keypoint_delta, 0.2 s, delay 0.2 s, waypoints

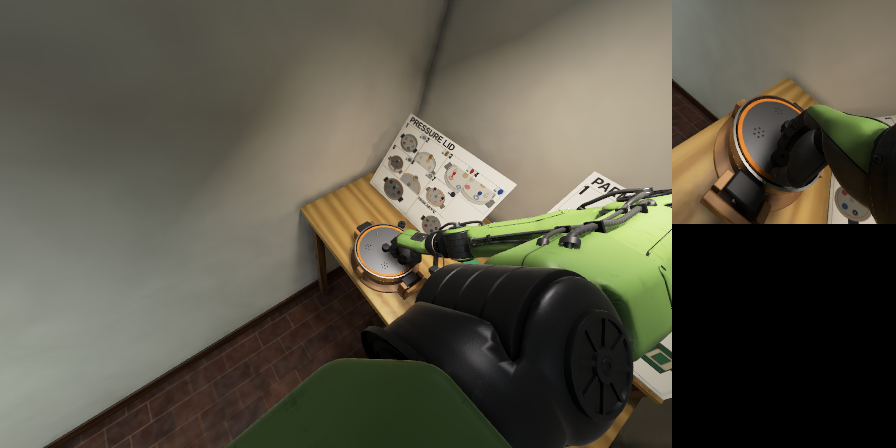R 203 702 374, 0 100 -1, -68 0 73, 33, tips 15 23 124, 23 70 125, 6 71 125, -10 40 66. Base. Head -37 54. Camera 784, 0 81 58, 100 0 0

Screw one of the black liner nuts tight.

R499500500496500506508500494t500504500i500496500m500496500r500500499 B500500500
